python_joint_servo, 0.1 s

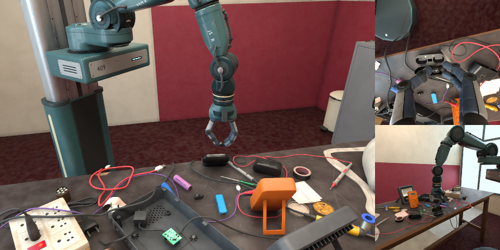R joints 4 -18 61 100 0 19 -21, 521 71 79, 0 0 -100, 82 57 0, 17, tips 0 -17 122, 10 16 123, -10 15 123. Torso joints 769. Camera 834 -552 477, -52 73 -44, 82 57 -2
arm.servo_j([0.065, -0.306, 1.067, 1.743, 0.004, 0.328, -0.369])
arm.gripper.move(0.017)
arm.move_thumb(0.000, -0.017, 0.122)
arm.move_index(0.010, 0.016, 0.123)
arm.move_middle(-0.010, 0.015, 0.123)
torso.move(0.769)

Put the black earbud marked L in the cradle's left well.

arm.servo_j([0.061, -0.297, 1.141, 1.689, 0.004, 0.307, -0.374])
arm.gripper.move(0.002)
arm.move_thumb(0.000, -0.013, 0.120)
arm.move_index(0.010, 0.011, 0.122)
arm.move_middle(-0.010, 0.013, 0.122)
